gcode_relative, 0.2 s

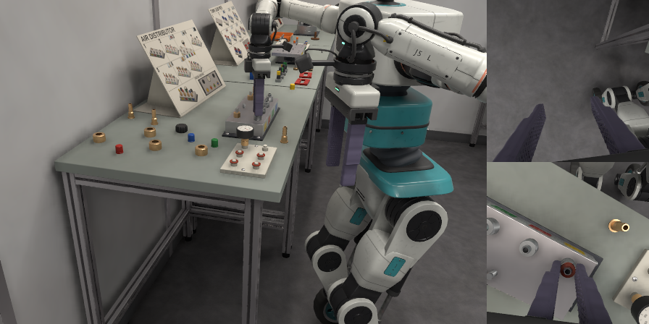R 339 -201 937, 0 0 -100, 4 100 0, 22. L 300 400 1029, 0 0 -100, 0 -100 0, 68. Base. Camera 595 1098 1390, -15 -89 -43, -99 15 2

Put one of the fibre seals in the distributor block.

T1 G91 G1 X0.0 Y0.0 Z0.0 A0.0 B0.0 C0.0 S33.0
